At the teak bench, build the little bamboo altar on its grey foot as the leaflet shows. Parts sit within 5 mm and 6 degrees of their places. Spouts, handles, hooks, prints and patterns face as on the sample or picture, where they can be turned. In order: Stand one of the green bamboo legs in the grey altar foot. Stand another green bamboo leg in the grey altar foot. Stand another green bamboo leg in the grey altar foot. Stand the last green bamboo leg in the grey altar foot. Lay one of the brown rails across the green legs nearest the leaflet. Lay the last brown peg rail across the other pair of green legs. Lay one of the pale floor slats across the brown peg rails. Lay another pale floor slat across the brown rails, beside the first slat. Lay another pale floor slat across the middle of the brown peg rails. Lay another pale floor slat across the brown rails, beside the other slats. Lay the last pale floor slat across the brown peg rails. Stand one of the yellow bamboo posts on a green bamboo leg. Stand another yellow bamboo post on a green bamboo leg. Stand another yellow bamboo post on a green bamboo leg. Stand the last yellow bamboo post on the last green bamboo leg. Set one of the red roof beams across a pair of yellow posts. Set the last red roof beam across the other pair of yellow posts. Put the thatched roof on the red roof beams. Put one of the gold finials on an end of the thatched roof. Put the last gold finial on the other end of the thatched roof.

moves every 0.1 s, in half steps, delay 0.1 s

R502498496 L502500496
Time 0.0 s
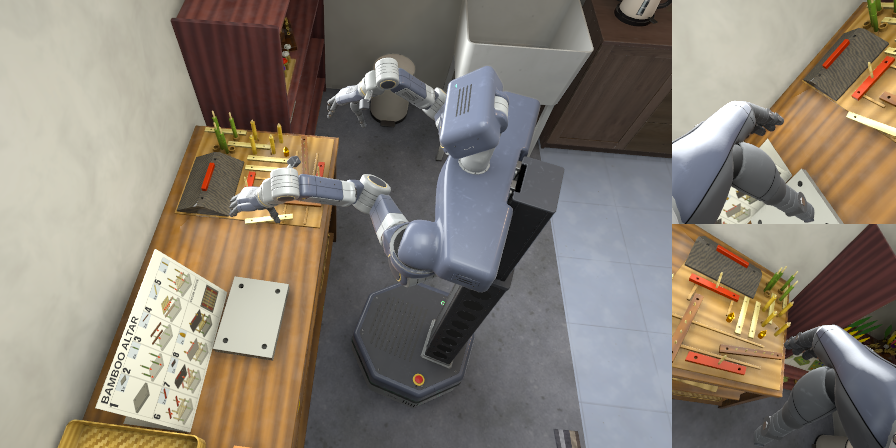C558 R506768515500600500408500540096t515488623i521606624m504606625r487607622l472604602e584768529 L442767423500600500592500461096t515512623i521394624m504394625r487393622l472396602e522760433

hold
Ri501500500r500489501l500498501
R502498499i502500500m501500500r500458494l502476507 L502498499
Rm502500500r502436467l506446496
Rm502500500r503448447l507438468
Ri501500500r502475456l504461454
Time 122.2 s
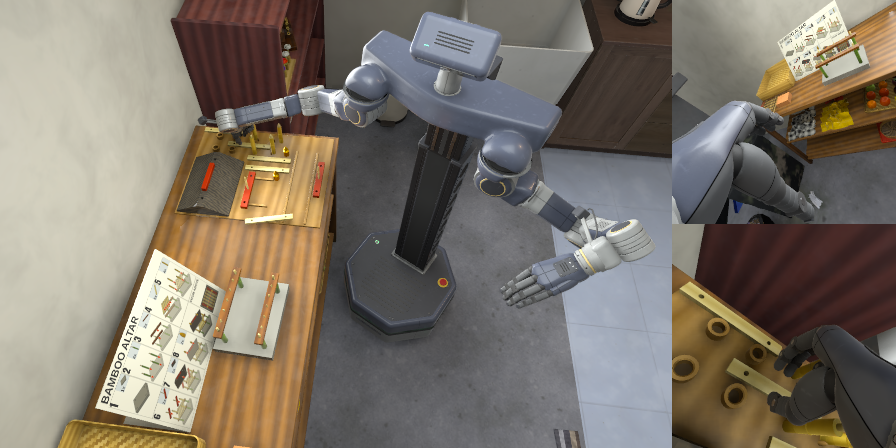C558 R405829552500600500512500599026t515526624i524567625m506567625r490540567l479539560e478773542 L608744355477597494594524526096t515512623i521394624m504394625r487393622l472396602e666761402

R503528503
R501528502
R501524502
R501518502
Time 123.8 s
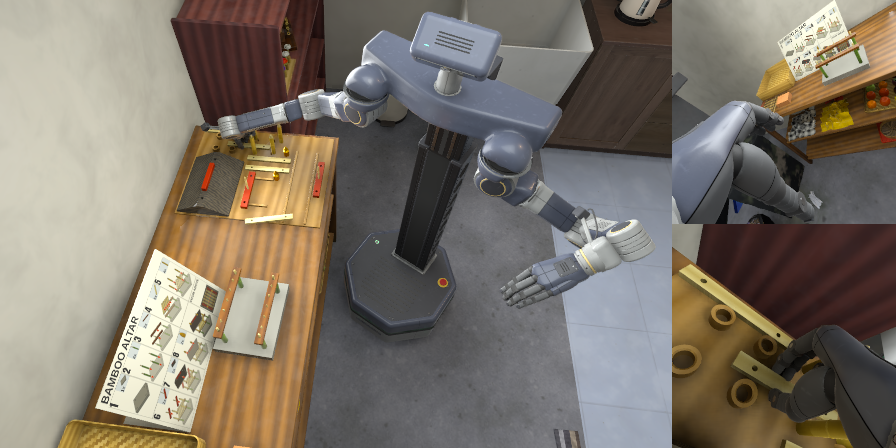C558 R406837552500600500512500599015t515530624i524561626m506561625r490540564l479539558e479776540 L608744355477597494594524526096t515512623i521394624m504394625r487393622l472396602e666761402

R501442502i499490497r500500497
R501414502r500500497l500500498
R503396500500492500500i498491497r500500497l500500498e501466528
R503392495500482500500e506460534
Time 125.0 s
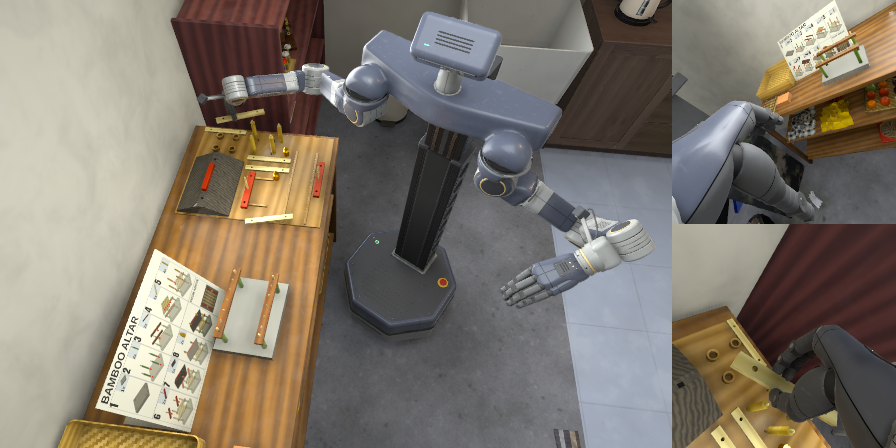C558 R408783536496600499466499594015t515531624i523560625m507561625r490541557l478541552e480759553 L608744355477597494594524526096t515512623i521394624m504394625r487393622l472396602e666761402

R517454419495464504500e483486493
R517462416495464504500r500502499e481490490
R517466416494462505500e481494487
R517472419494462505500e482494489
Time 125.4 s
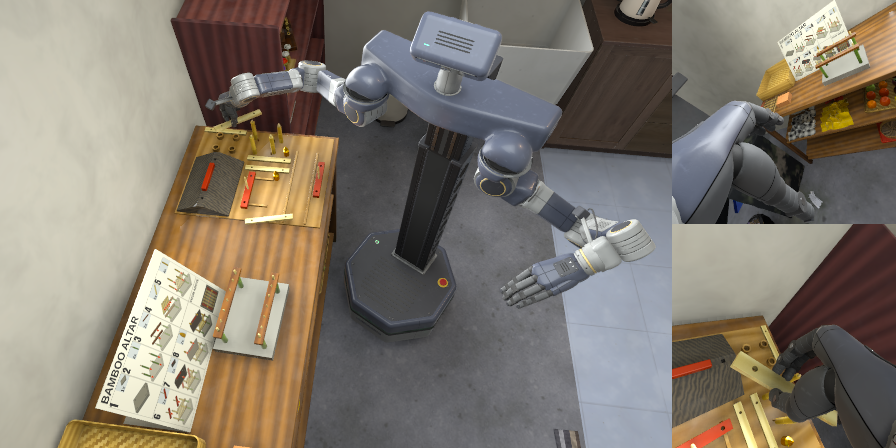C558 R411773517493600495441500581015t515531624i523560625m507561625r490542556l478542551e477756551 L608744355477597494594524526096t515512623i521394624m504394625r487393622l472396602e666761402

R517478419494464505500
R518482418495464504500
R517486416494462502500
R515488417494462502500
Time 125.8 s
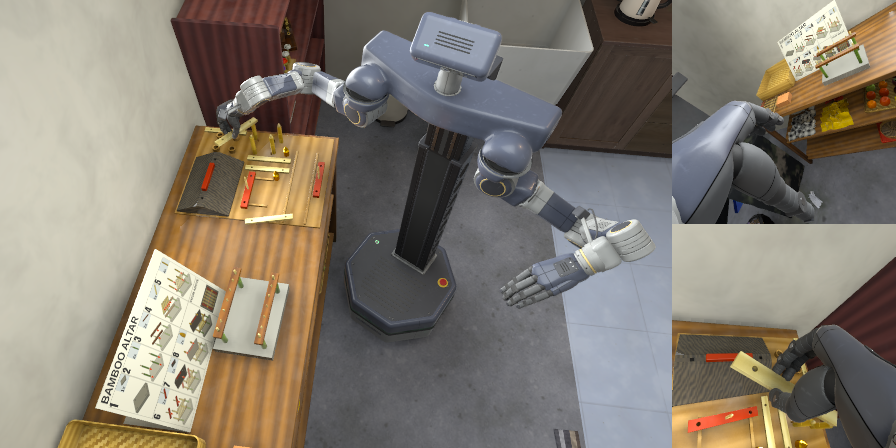C558 R414768499491599490421499561015t515531624i523560625m507561625r490543555l478542551e472755548 L608744355477597494594524526096t515512623i521394624m504394625r487393622l472396602e666761402

R515492417494462502500e477498477
R515494417496462501500
R517496419496462501500
R517498419496462501500
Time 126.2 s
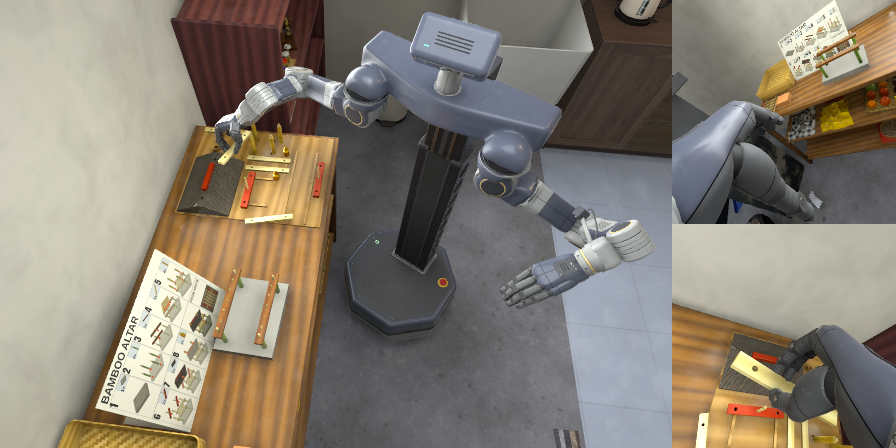C558 R416766480494599485407500536015t515531624i523560625m507561625r490543555l478542551e466755543 L608744354477597494594524526096t515512623i521394624m504394625r487393622l472396602e666761402

R517500416497462500500
R515502417500464500500e473494466
R515504417500464500500e474492464
R515504417500462500500e474494461
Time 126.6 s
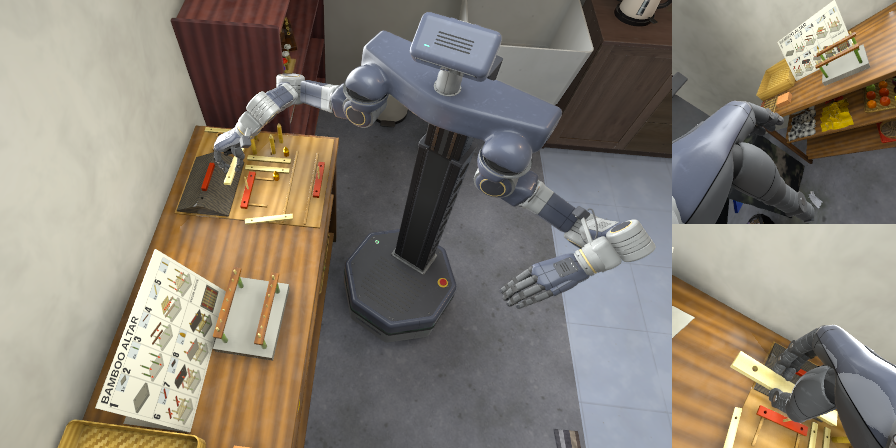C558 R419766461498598482400500509015t515531624i523560625m507561625r490543555l478542551e460755535 L608744354477597494594524526096t515512623i521394624m504394625r487393622l472396602e666761402

R517506419501462502500e476496457
R515508417501462502500e476496454
R517510416501462502500e478496453
R517512416504462502500
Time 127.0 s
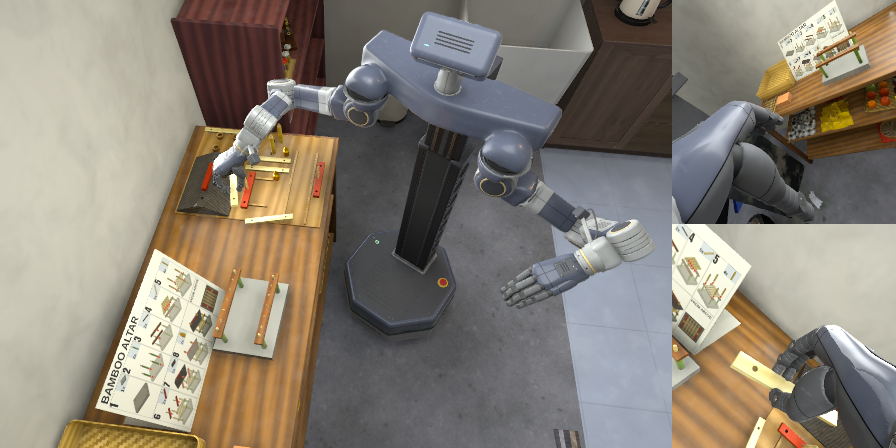C558 R422768442503599484402500480015t515531624i523560625m507561625r490543555l478542551e454753526 L608744354477597494594524526096t515512623i521394624m504394625r487393622l472396602e666761403

R517514416504464502500
R516514415503464503500
R516516415503462503500
R518518415504462505500e485492441
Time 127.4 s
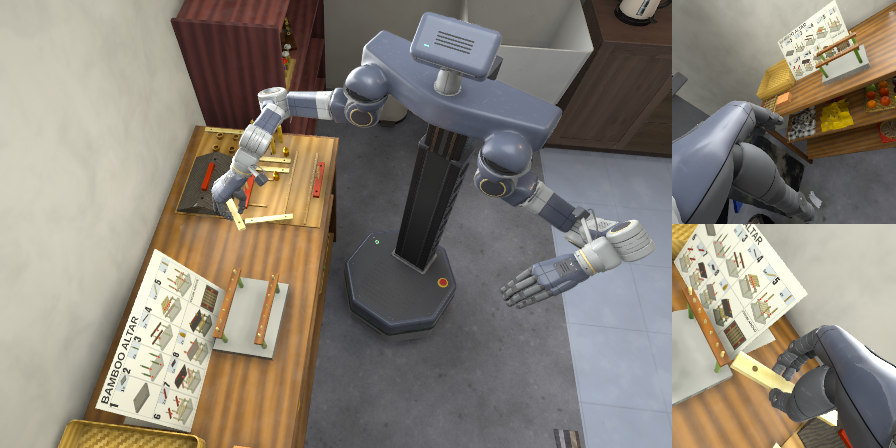C558 R425771423506599489412500453015t515531624i523560625m507561625r490543555l478542551e449752514 L608744354477597494594524526096t515512623i521394624m504394625r487393622l472396602e666761403

R520520413504464505500e489492438
R519520412502464506500e492492433
R517524410502462506500
R517526410501462504500
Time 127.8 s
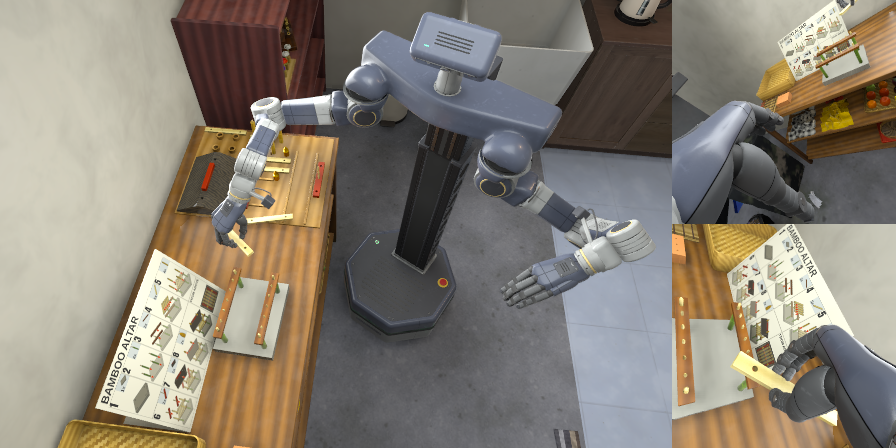C558 R428776404505600494428500430015t515531624i523560625m507561625r490543555l478542551e446751500 L608744354477597494594524526096t515512623i521394624m504394625r487393622l472396602e666761403

R520530408501464504500
R520532405501464504500
R519538403501464504500
R518542405500464503500
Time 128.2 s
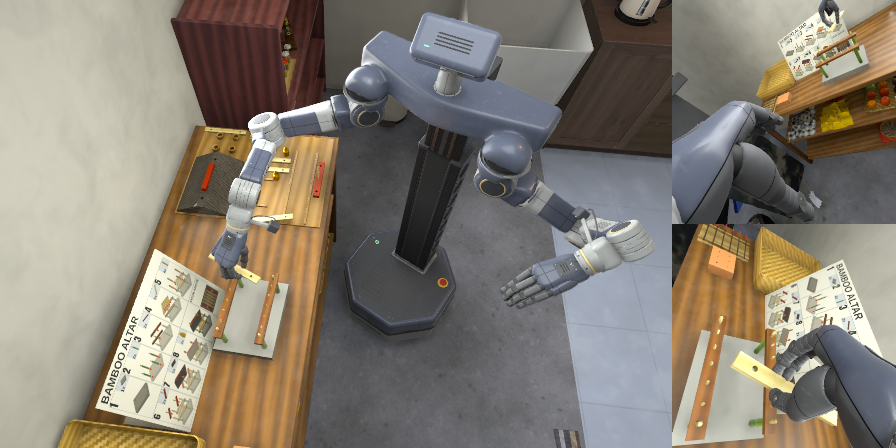C558 R431782383504600498451500413015t515531624i523560625m507561625r490543555l478542551e446751483 L608744354477597494594524526096t515512623i521394624m504394625r487393622l472396602e666761403

R519550406498464501500e530502416
R517554413498466501500
R511554434497474503500
R508550458498482501500
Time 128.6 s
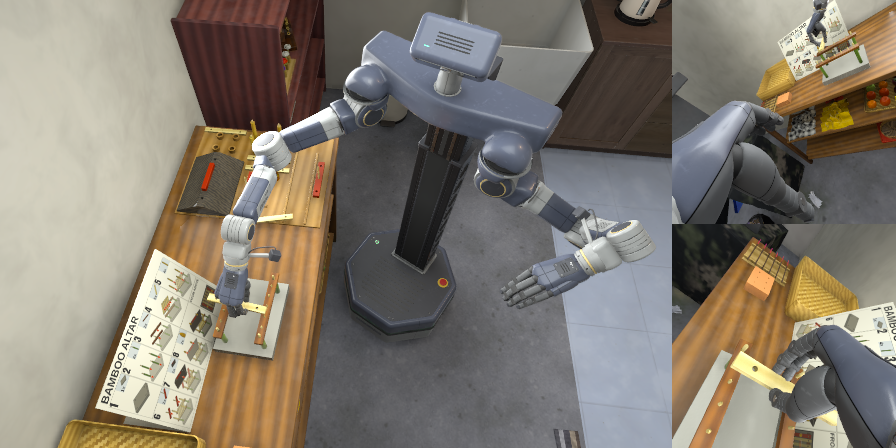C558 R434793362503600500476500403015t515531624i523560625m507561625r490543555l478542551e452751464 L608744354477597494594524526096t515512623i521394624m504394625r487393622l472396602e666761403

R504534480498488501500
R500520494
hold
hold
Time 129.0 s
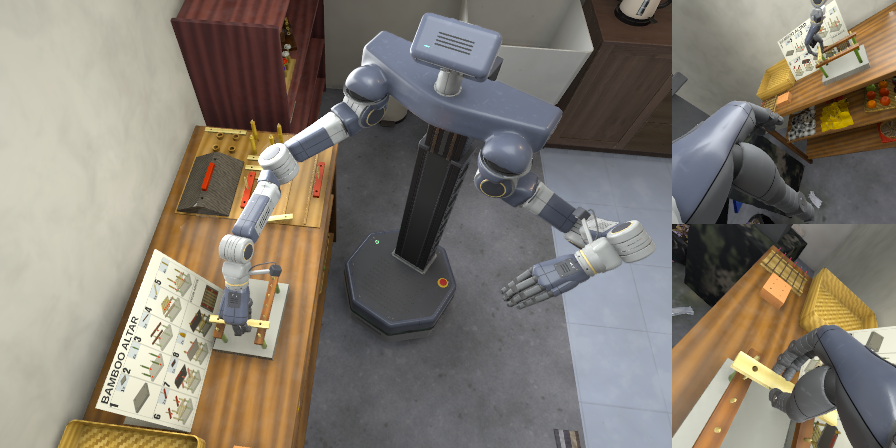C558 R435801355502600499486499401015t515531624i523560625m507561625r490543555l478542551e457754457 L608744354477597494594524526096t515512623i521394624m504394625r487393622l472396602e666761403

hold
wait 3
R500498506
hold
hold
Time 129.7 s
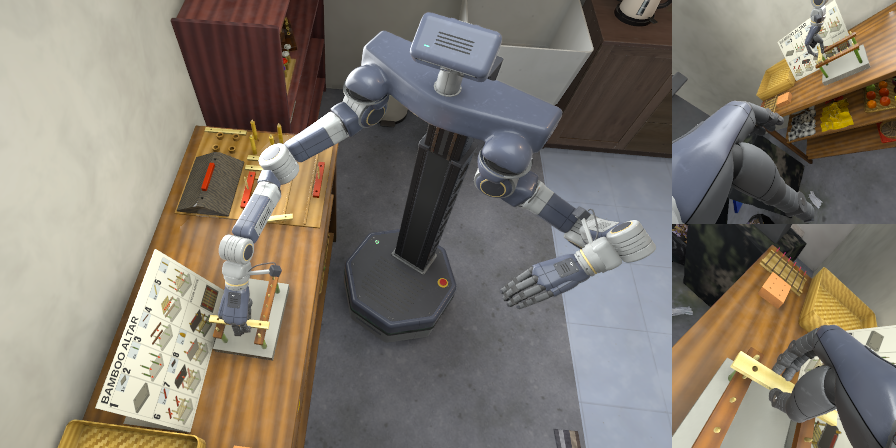C558 R435801355502600499485499401015t515531624i523560625m507561625r490543555l478542551e457754457 L608744354477597494594524526096t515512623i521394624m504394625r487393622l472396602e666761403

hold
R501502504
R501504504501500502500
R501508504501502504500
R501510504
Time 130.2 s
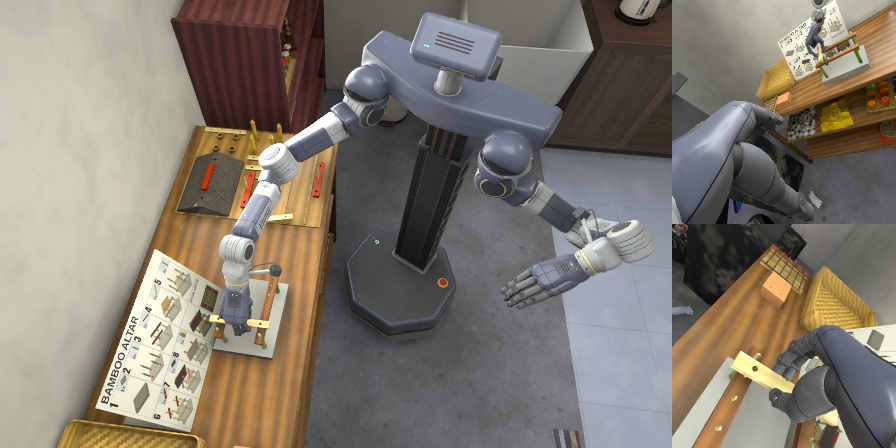C558 R435802356501600499485500401015t515531624i523560625m507561625r490543555l478542551e457754457 L608744354477597494594524526096t515512623i521394624m504394625r487393622l472396602e666761403

R501514504500502503500
R501514504
R501514504
R500512503
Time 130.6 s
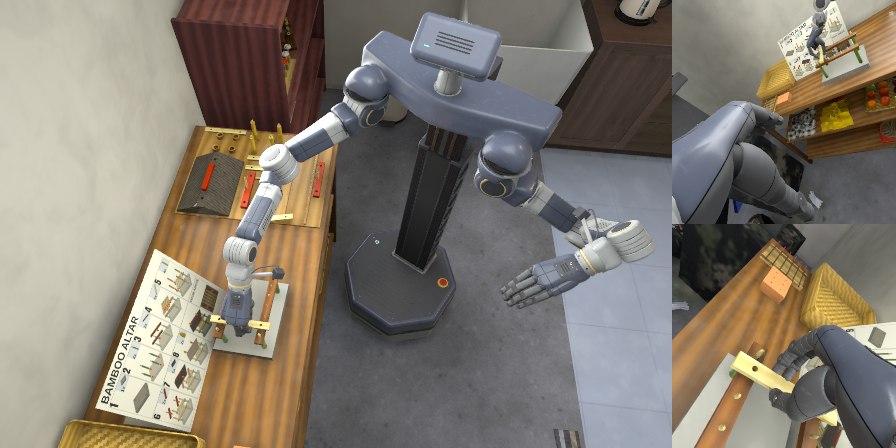C558 R435805356499600500484500401015t515531624i523560625m507561625r490543555l478542551e457756458 L608744354477597494594524526096t515512623i521394624m504394625r487393622l472396602e666761403

R500508503
R500506503
hold
hold
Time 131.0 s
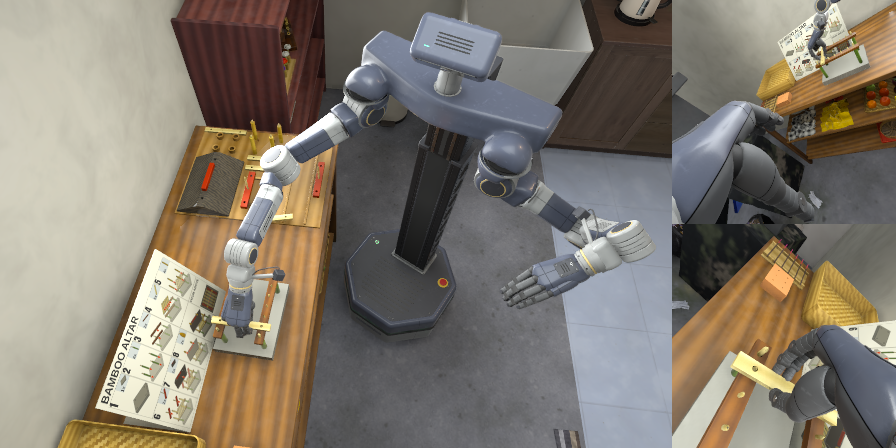C558 R435807356499600500484500401015t515531624i523560625m507561625r490543555l478542551e457757458 L608744354477597494594524526096t515512623i521394624m504394625r487393622l472396602e666761403

hold
Rt501509498i500496499m499495498
Rt501500500i500499500m500499500
Rt500499500i500502500m500502500
Rt500498500i500503500m500503500
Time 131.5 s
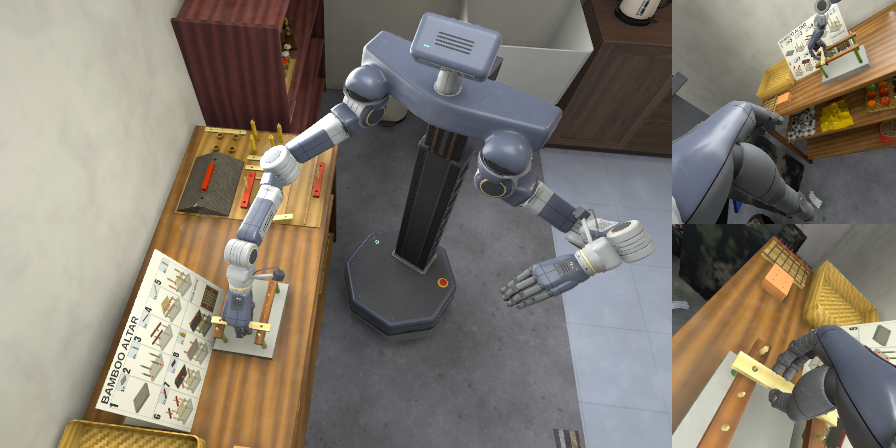C558 R435807356499600500484500401016t515530624i524561626m506561625r490543555l478542551e457757458 L608744354477597494594524526096t515512623i521394624m504394625r487393622l472396602e666761403

hold
Ri500501500m500501500
R500494503i500502500m500502500r500499502l500499501
R500486503t500501500r500496504l501497503
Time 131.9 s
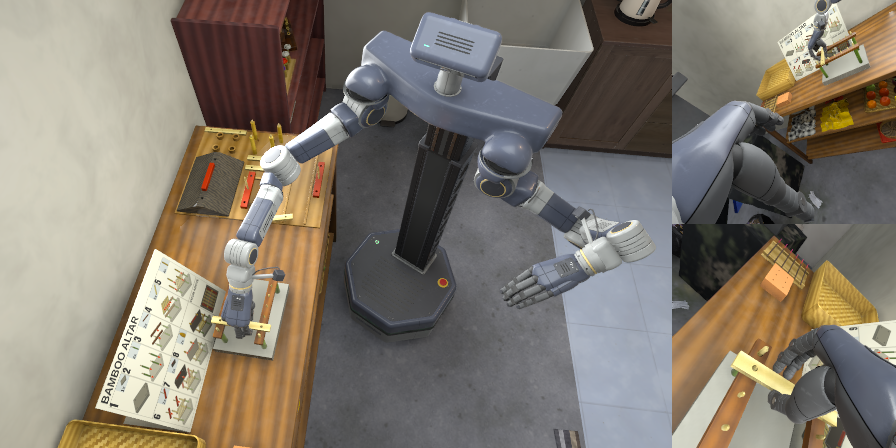C558 R435807356499600500484500401021t515528624i524564626m506564625r490543555l478542551e457757458 L608744354477597494594524526096t515512623i521394624m504394625r487393622l472396602e666761403

R500468506r500499505l500498504
R501444510r500499503l501498506e486472505
R498438531499498498500t500498500i500502500m500502500r500500506
R496450568500496497500l501500504
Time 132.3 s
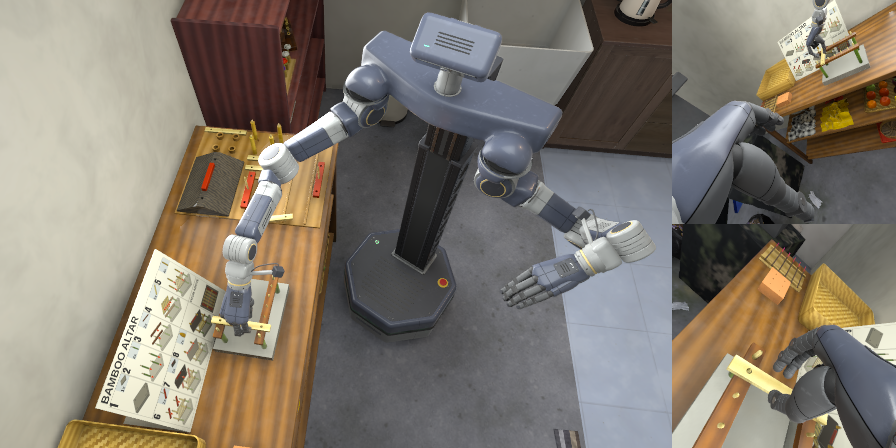C558 R435801357499600500484499401022t515529624i524565626m506565625r490541560l478540555e456754459 L608744354477597494594524526096t515512623i521394624m504394625r487393622l472396602e666761403

R492472597500494497500r500499505l500500502
R493492610500494497500r500500502l500500502
R493506610500494497500e482528598
R494516609500492497500e492530597
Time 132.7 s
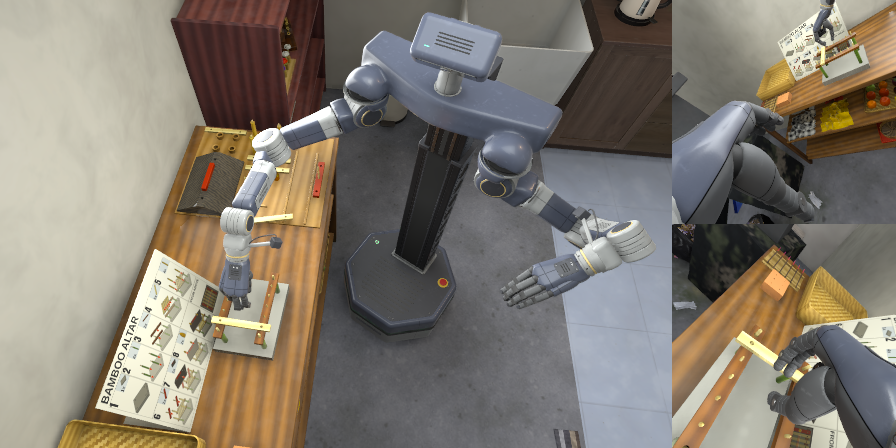C558 R435794374500600499487499401025t515527624i524567626m506567625r490540566l479539559e450757476 L608744354477597494594524526096t515512623i521394624m504394625r487393622l472396602e666761403

R494522609502492496500e501532595
R496526607502492496500e511534591
R494528606500492497500e520534589
R493528604500492497500
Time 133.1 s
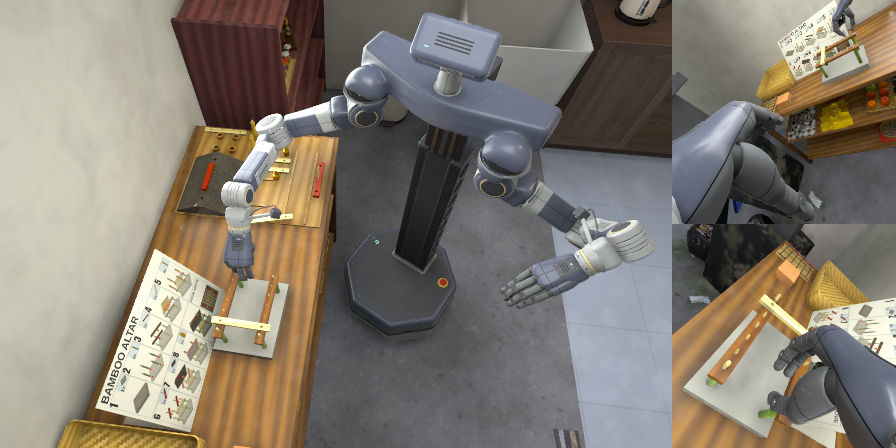C558 R434798398502600499493499400025t515527624i524567626m506567625r490540566l479539560e450763498 L608744354477597494594524526096t515512623i521394624m504394625r487393622l472396602e666761403

R493532604502492499500
R493534604502492499500
R495534603502492496500
R493536602502492496500e544522568
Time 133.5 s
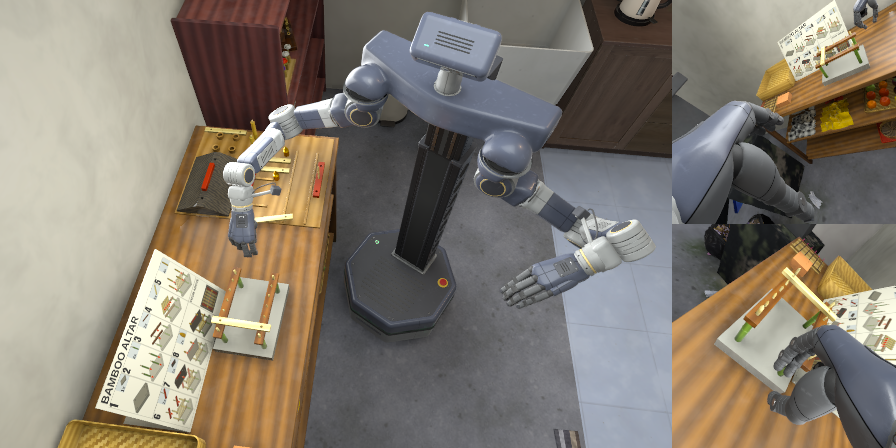C558 R433805420503600499498499400025t515527624i524567626m506567625r490540566l479539560e459771516 L608744355477597494594524526096t515512623i521394624m504394625r487393622l472396602e666761403

R495540600500492497500e545518564
R495542600502492499500
R493542599502494499500
R494546596500494497500
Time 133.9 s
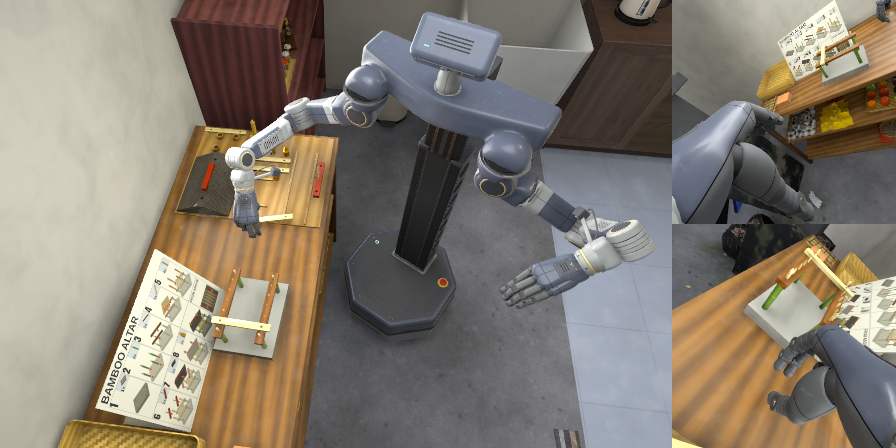C558 R433814442505600500504500400025t515527624i524567626m506567625r490540566l479539560e470777530 L608744355477597494594524526096t515512623i521394624m504394625r487393622l472396602e666761403

R496550586500494497500
R497548572502496499500
R497538548
R499526523502498499500e508500506
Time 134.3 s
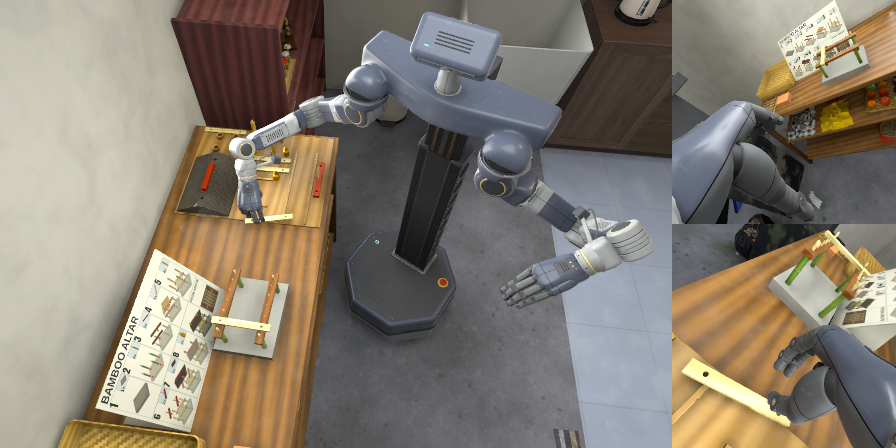C558 R432824461506600500508499400025t515527624i524567626m506567625r490540566l479539560e481781537 L608744355477597494594524526096t515512623i521394624m504394625r487393622l472396602e666761402

R500514506
hold
hold
hold
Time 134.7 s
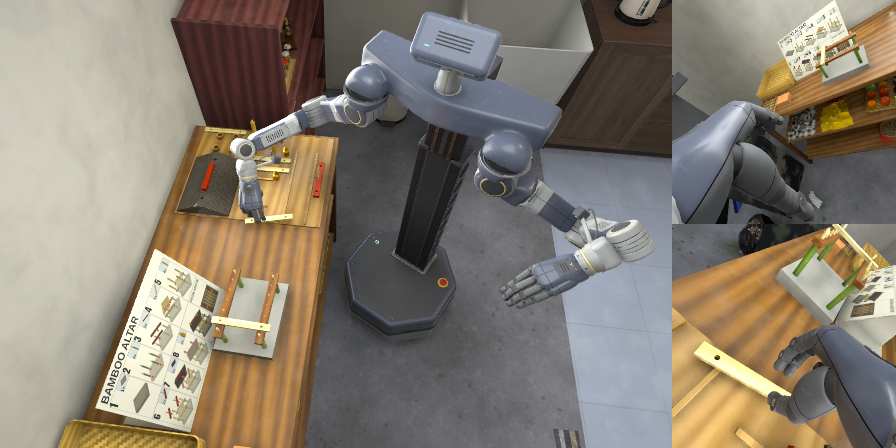C558 R432828463507600500509500400025t515527624i524567626m506567625r490540566l479539560e482781537 L608744354477597494594524526096t515512623i521394624m504394625r487393622l472396602e666761402

hold
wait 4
R501504502500500503500
R504510502
R504520502500502503500
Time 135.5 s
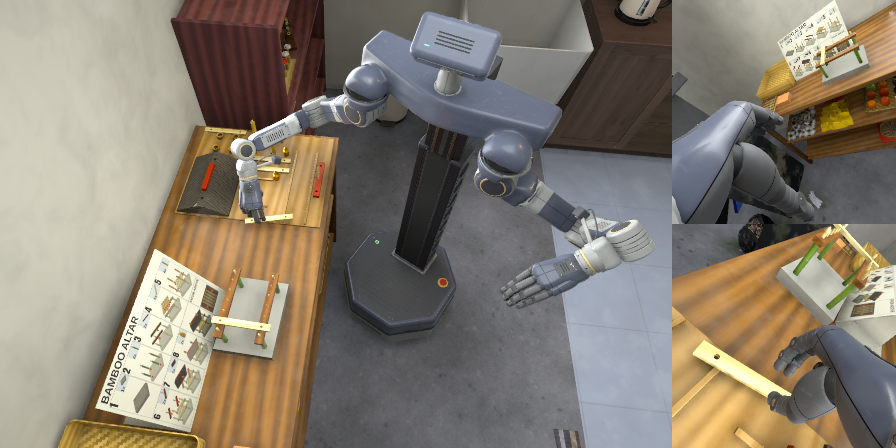C558 R432829463506600501509500400025t515527624i524567626m506567625r490540566l479539560e482782537 L608744354477597494594524526096t515512623i521394624m504394625r487393622l472396602e666761402

R504526502
R504528502
R503524503
R503518503
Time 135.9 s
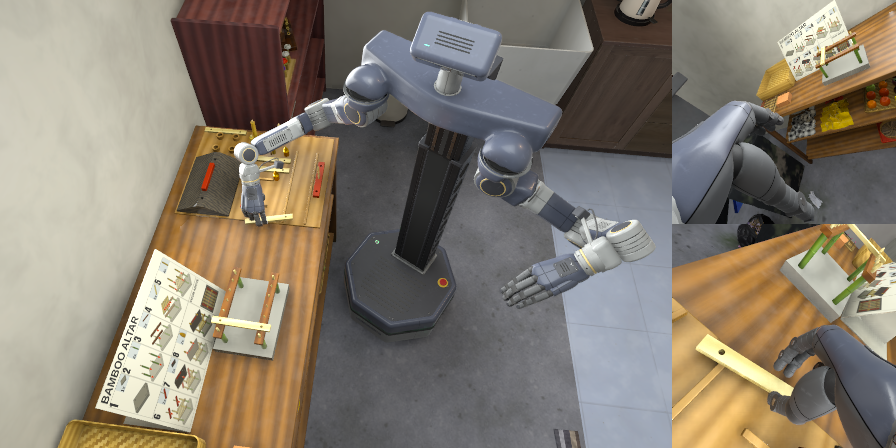C558 R433834463505600501508500400025t515527624i524567626m506567625r490540566l479539560e485784536 L608744354477597494594524526096t515512623i521394624m504394625r487393622l472396602e666761402

R501510502t500504500i500495500m500496500
R501504502t500505500m500495500
R501502502i500494500m500495500
Rt500504500i500494500m500495500
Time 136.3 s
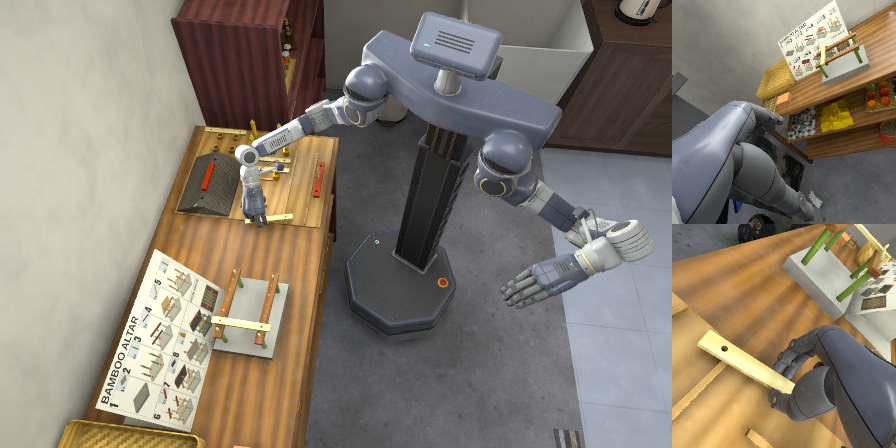C558 R433836463505600501508500400019t515530624i524563626m506564625r490540566l479539560e485785536 L608744354477597494594524526096t515512623i521394624m504394625r487393622l472396602e666761402

Rt500502499i500498499m500498499
R500500503t501510497i499495498m500496498r500500498l500500498
Rt502517495i498493497m500493497r500500497l501500497
Rt502519494i498492497m499492497
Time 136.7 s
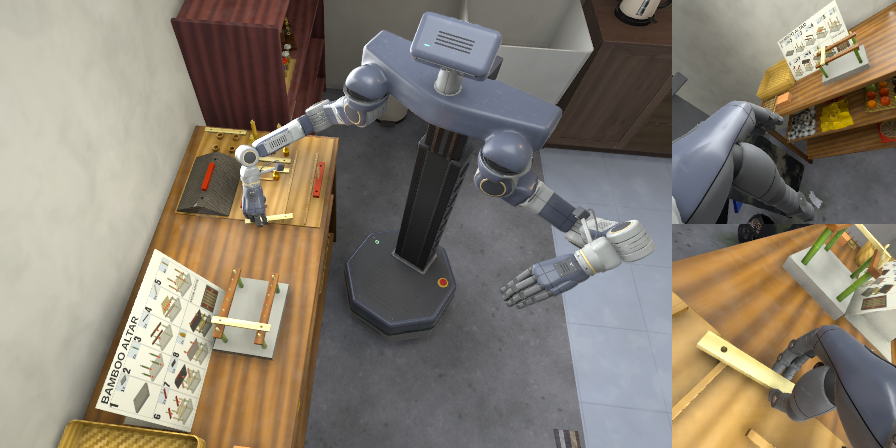C558 R433837463505600501508500400016t515531624i524562625m506562625r490540565l478539559e485785536 L608744354477597494594524526096t515512623i521394624m504394625r487393622l472396602e666761402

Ri499491497r500500497l501501497
Ri499490497m499491496r500500497
Rl500500498
R501494502r500500497l500500498
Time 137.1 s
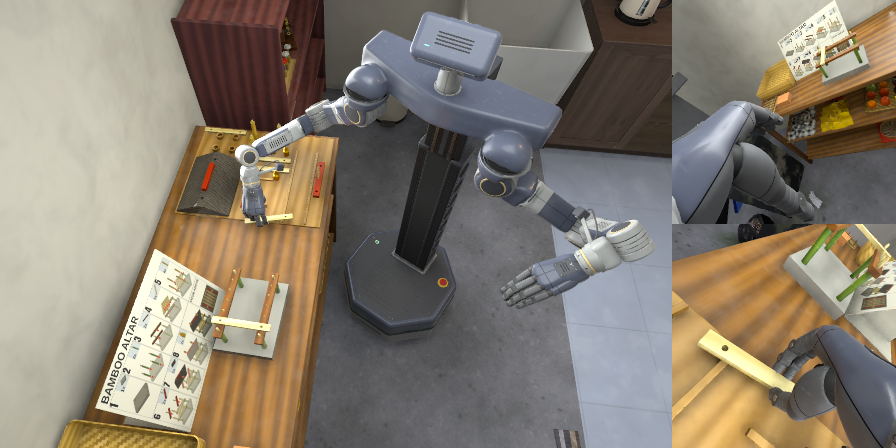C558 R433837463505600501508500400015t515532624i524561625m506562625r490540561l479540555e485785536 L608744354477597494594524526096t515512623i521394624m504394625r487393622l472396602e666761402

R501484502
R502462496498502501500r500501497l500501498
R501436486e479478510
R499420466500504500500
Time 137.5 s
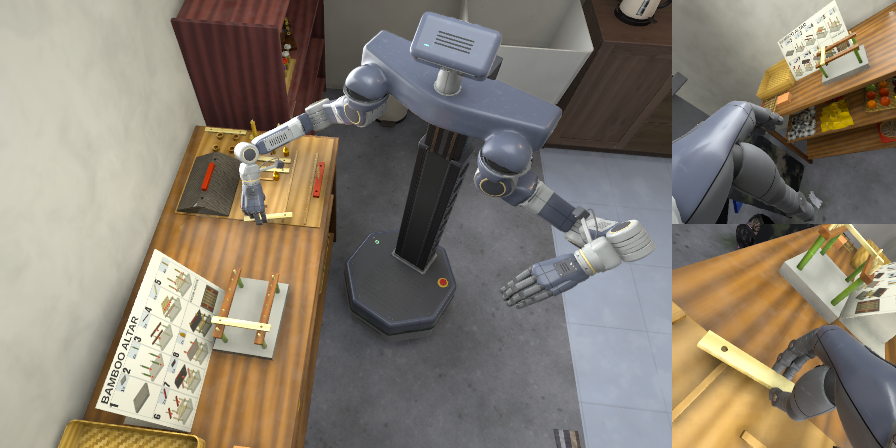C558 R433831462504600500507500400015t515532624i524561625m506562625r491541558l479540553e485784536 L608744354477597494594524526096t515512623i521394624m504394625r487393622l472396602e666761402

R498420440500504500500r499501498l500501498
R497428420498506501500
R498436409500506503500
R499442405501506502500m500492497r500502499e437468452
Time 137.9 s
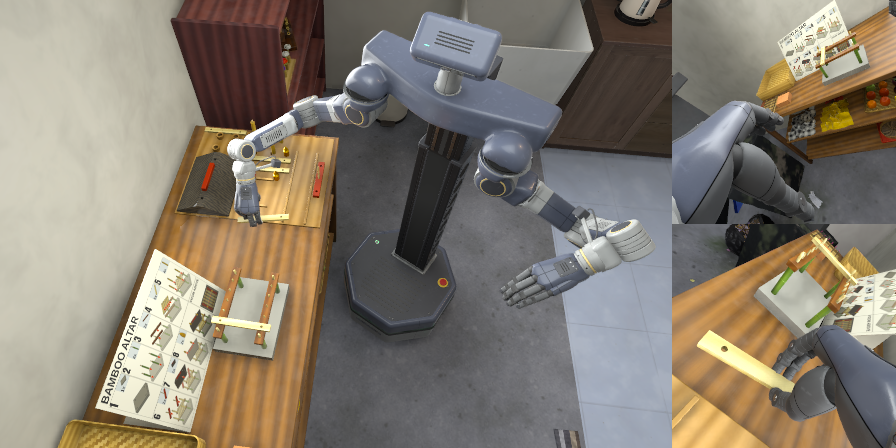C558 R432814448504600500504500400015t515532624i524561625m506562625r490542556l478541551e475778534 L608744354477597494594524526096t515512623i521394624m504394625r487393622l472396602e666761402

R498448403498508501500e438466445
R498454403498508501500e443468438
R498458401498508501500e448468429
R498460398498508501500e453466422
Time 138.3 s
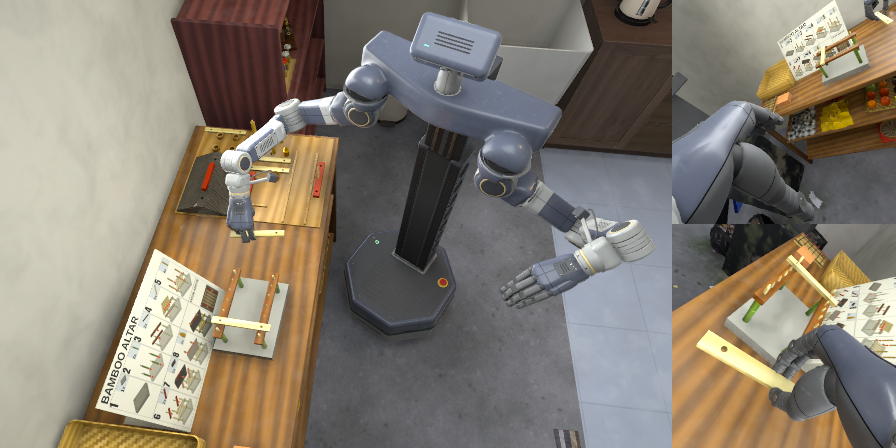C558 R430804427503600500498500400015t515532624i524561625m506562625r490543556l478541551e461771522 L608744354477597494594524526096t515512623i521394624m504394625r487393622l472396602e666761402

R497464396498508501500e459466416
R497468396498508501500e466466410
R498470395498508504500e475466408
R498476395498508504500e484466405
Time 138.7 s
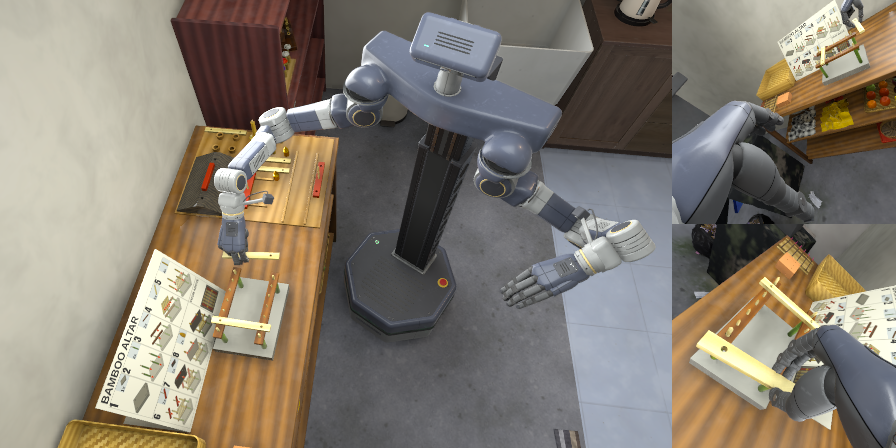C558 R429796403502600500492500400015t515532624i524561625m506562625r490543556l478541551e451763504 L608744354477597494594524526096t515512623i521394624m504394625r487393622l472396602e666761403

R497482394498508501500e492466400
R496490395498506501500e501468398
R496500392500506503500
R496516405500506503500
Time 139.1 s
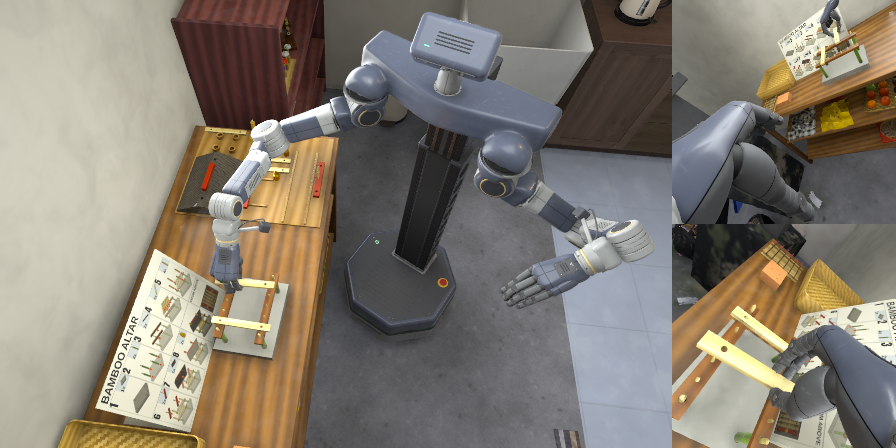C558 R427793380501600500487500401015t515532624i524561625m506562625r490543556l478541551e448756482 L608744354477597494594524526096t515512623i521394624m504394625r487393622l472396602e666761403

R496536429498506501500
R497542460497504503500
R498532486
R498516501
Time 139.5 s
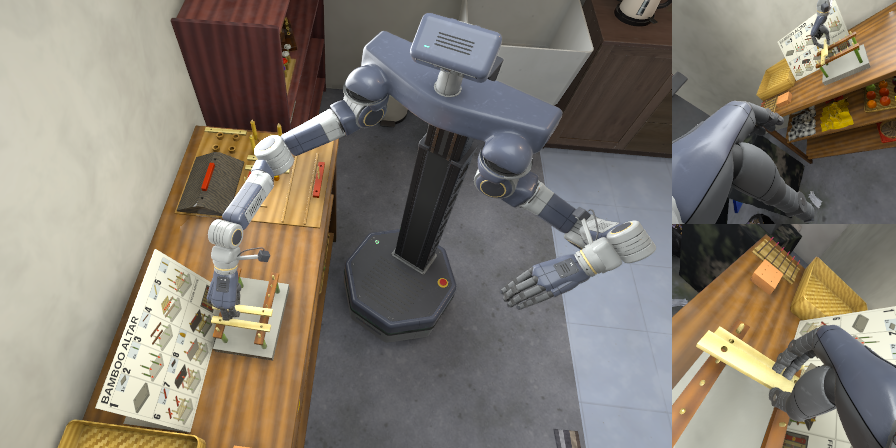C558 R427800365500600500484500401015t515532624i524561625m506562625r490543556l478541551e452754466 L608744354477597494594524526096t515512623i521394624m504394625r487393622l472396602e666761403

hold
hold
hold
hold
hold
